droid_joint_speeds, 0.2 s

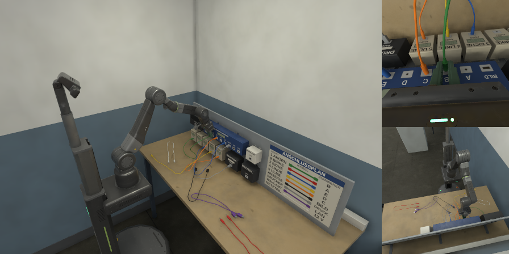R joints -3 44 68 -1 46 5, 724 -40 216, 37 0 -93, 3 100 1, 10. Torso joints 545. Base. Camera -243 -1195 1053, 50 74 -45, 82 -57 -3

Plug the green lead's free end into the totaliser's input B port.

[0.01, 0.10, -0.18, 0.01, 0.09, -0.02, 1.00, 0.000, 0.000, 0.000, 0.00]
